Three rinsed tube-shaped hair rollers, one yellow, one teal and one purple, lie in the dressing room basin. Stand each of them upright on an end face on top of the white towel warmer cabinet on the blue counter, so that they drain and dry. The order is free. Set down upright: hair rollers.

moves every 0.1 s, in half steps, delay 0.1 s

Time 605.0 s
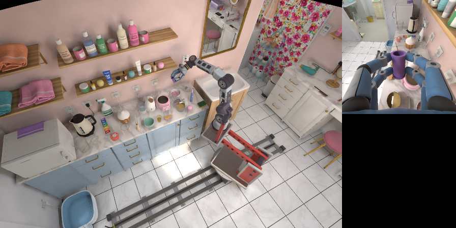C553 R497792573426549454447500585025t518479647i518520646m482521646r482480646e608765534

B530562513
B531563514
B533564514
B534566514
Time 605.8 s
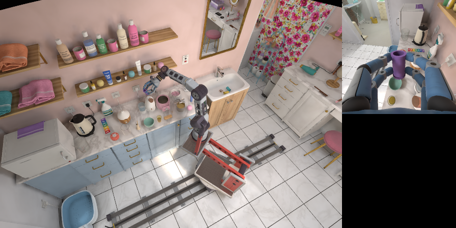C553 R433791531430549448440500580025t518479647i518520646m482521646r482480646e547765501

B539567515
B540566515
B541564515
B540564514
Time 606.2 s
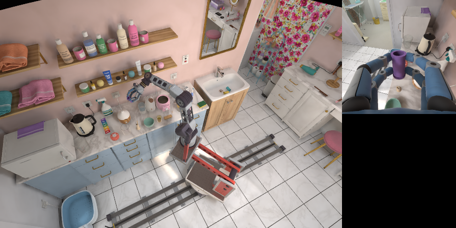C553 R400792508433549445437500577025t518479647i518520646m482521646r482480646e515765483

B540562514
B541560514
B540559514
B539557513
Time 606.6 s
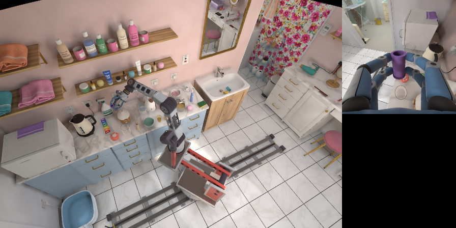C553 R369792486435549442433500575025t518479647i518520646m482521646r482480646e485765466

B539554512
R500500500 B538551512
B536549512
B535547511
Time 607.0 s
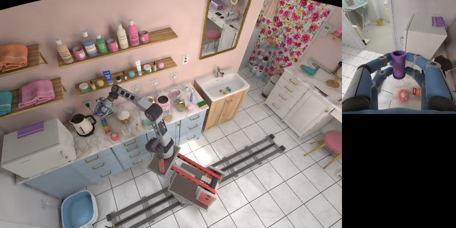C553 R341792467437549440431500572025t518479647i518520646m482521646r482480646e459765451

B534543510
B532540510
B529537509
B527534509
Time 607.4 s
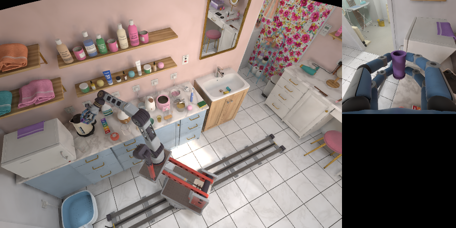C553 R320792451439549438429500570025t518479647i518520646m482521646r482480646e437765439

B525530508
B522527507
B519524505
B517520505
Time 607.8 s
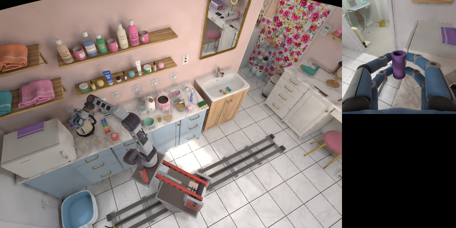C553 R305792440440549437427500569025t518479647i518520646m482521646r482480646e423765431

B514516504
B511513503
B508509502
B505505502
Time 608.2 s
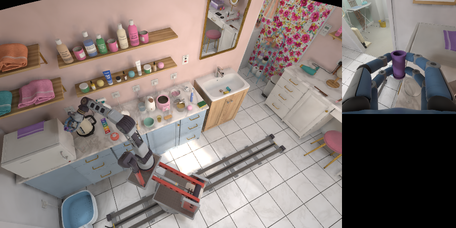C553 R297792435441549436427500568025t518479647i518520646m482521646r482480646e415765427

hold
hold
hold
hold
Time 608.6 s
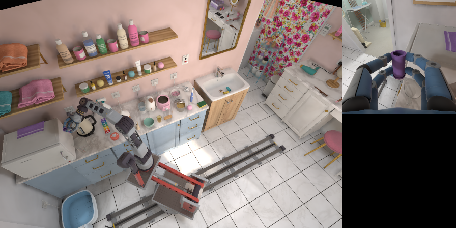C553 R297792435441549436426500568025t518479647i518520646m482521646r482480646e415765426

R472502493497504503500
R441504487495508506500
R416506480492510506500
R404506478491512508500
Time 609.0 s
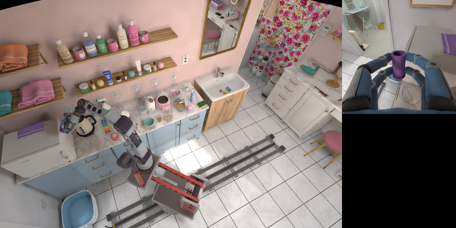C553 R286792432437545437429500571025t518479647i518520646m482521646r482480646e410766428

R395508476491514511500
R395510476491514511500
R397510474491514511500
R395512476493516512500
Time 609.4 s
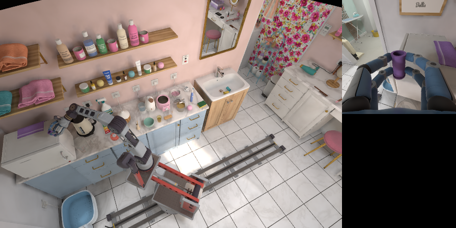C553 R264794427428537441436500577025t518479647i518520646m482521646r482480646e397770429

R395512476491516514500
R395514476491514514500
R395516476493514512500
R395518476493514512500
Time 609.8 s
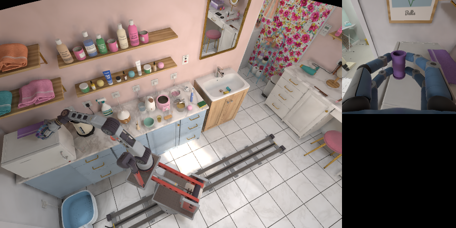C553 R242796422420527446444500583025t518479647i518520646m482521646r482480646e383777429

R397520474493514512500
R398524476493514512500
R407526478495514512500
R419532482495512512500
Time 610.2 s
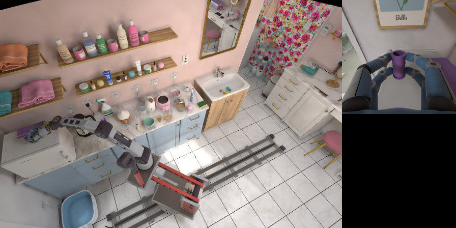C553 R220801417414518453452500588025t518479647i518520646m482521646r482480646e367787428

R436532483495508509500
R449534486498506506500
R467528493499506504500
R481526495
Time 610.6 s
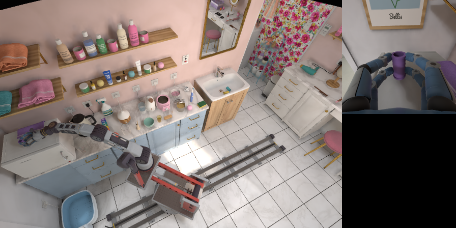C553 R209808414411514457456499590024t518480647i518520646m482520646r482480646e359795427

R493514496
R497506497499500502500
hold
hold
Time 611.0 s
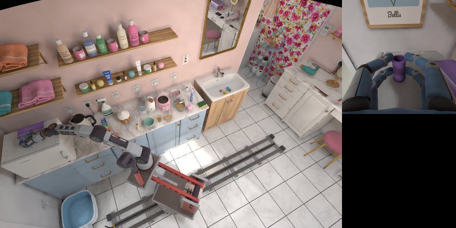C553 R208809414410512457457499590004t519489644i518509642m482520646r482480646e358796426

Ri500496499
hold
R499510502
R499516502
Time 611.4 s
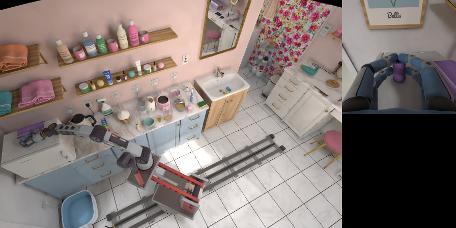C553 R208809414410512457457499590000t519492643i518506642m482520646r482480646e358796426

R500500500500500500500
Rt499500500
hold
hold
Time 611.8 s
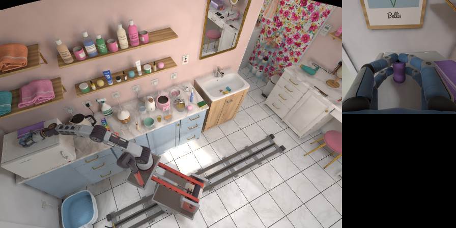C553 R208809414410512457457500590000t518492643i518506642m482520646r482480646e358796426

hold
hold
hold
R499502502501500498500t500497501i500502501m500487496r500513496
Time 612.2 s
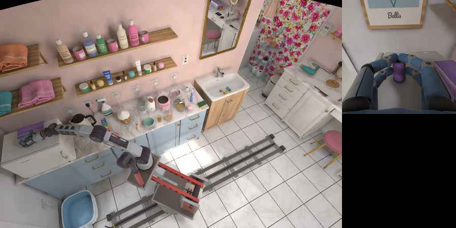C553 R208809414410512457457500590000t518492643i518506642m482520646r482480646e358796426

Rt500492502i500509503m500494498r500506498
Rt500488503i500515504m500501500r500499500
Rt500487504i500515505m500502501r500499501
R500502500t500489503i500513503r500499500
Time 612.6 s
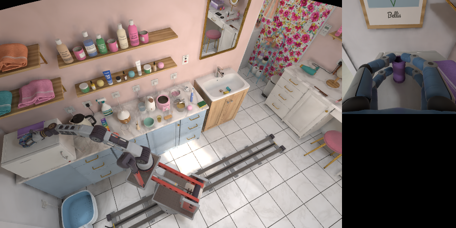C553 R208808414410513457457499590019t519481646i518517645m482522647r482478647e358796426

Ri500510503
Rt500499500
Rt500501500i500504501m500499499
Rt500502500m500498499r500501500
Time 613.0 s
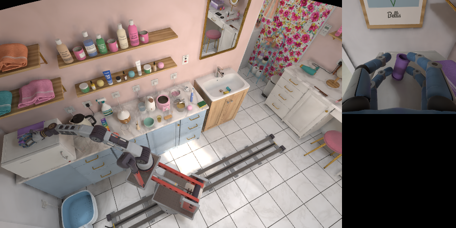C553 R208809414410513458457499590033t519477647i518526648m482524647r482477646e358796426

Ri500500499
Ri500499499m500497499
Ri500498500
R500498500i500498500m500497499
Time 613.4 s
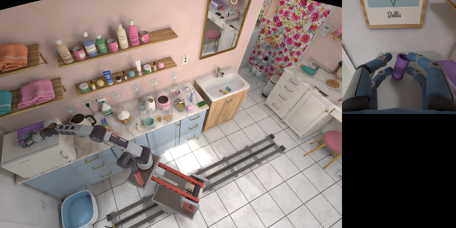C553 R208809414410513457457499590031t519478647i518526647m482523647r482477647e358796426

R501496498i500497500
R503494497i500497500m500497499
R503492497
R501494496m500500501
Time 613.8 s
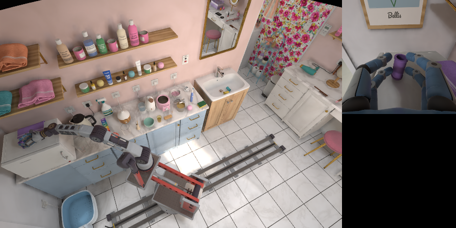C553 R209808414410513457457499590028t519478647i518523647m482521646r482478647e358795426

R501496496m500501501
hold
R501500498
hold
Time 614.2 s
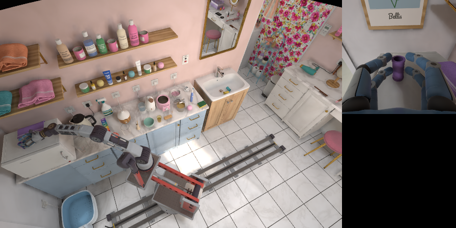C553 R209807413410513457457499590028t519478647i518522647m482521647r482478647e358795426

R500500500
hold
hold
hold
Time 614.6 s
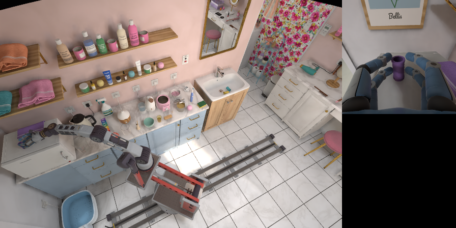C553 R209807413410513457457499590028t519478647i518522647m482521647r482478647e358795426

R498500499
hold
hold
hold
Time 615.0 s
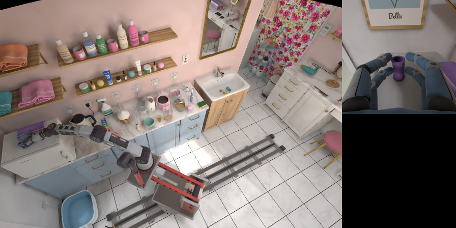C553 R209807413410513457457499590028t519478647i518522647m482521647r482478647e358795426

Rt500498500i500502500m500503500r500498500
Rt500494500i500506500m500506500r500494500
Rt500491500i500509500m500509500r500491500
Rt500490500i500511500m500511500r500489500
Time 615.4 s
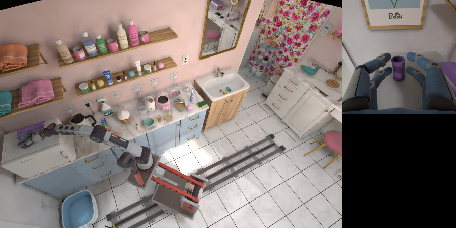C553 R209807413410513457457499590039t519472647i518527647m482527647r482473647e358795426

Rt500492500
Rm500505500r500495500
hold
hold
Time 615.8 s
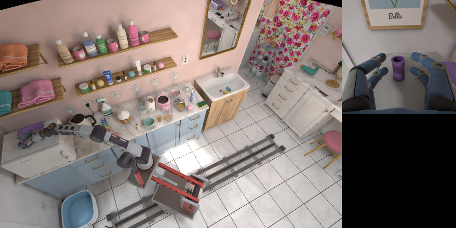C553 R209807413410513457457499590054t519465647i518535647m482535647r482465647e358795426

R507500504
R531496513501498498500
R556492523501496498500
R581486528501494496500
